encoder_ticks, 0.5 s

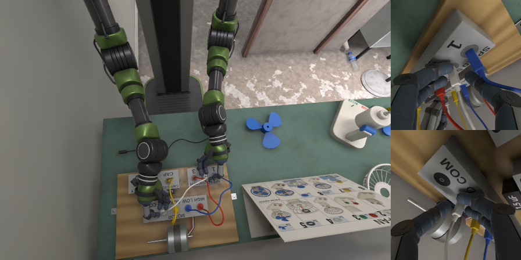R joints -15 20 71 128 38 88, 754 -94 60, 59 16 -79, -69 60 -39, 13, tips 0 -15 144, 12 9 145, -12 20 147. L joints -15 3 94 142 36 76, 652 91 59, 57 -30 -77, 76 55 34, 19, tips 0 21 146, 12 -12 144, -12 -19 146. Torso joints 614. Base. Camera 718 -8 776, -33 10 -94, 13 99 6
1875,2280,2861,3499,2483,3047,13,0,-15,144,12,9,145,-12,20,147,1881,2085,3114,3669,2460,2911,19,0,21,146,12,-12,144,-12,-19,146,614,0,0,2048

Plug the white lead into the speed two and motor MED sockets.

1875,2275,2874,3507,2488,3037,21,0,-18,146,12,20,147,-12,18,147,1882,2081,3125,3680,2466,2900,28,0,21,145,12,-28,149,-12,-19,146,613,0,0,2048
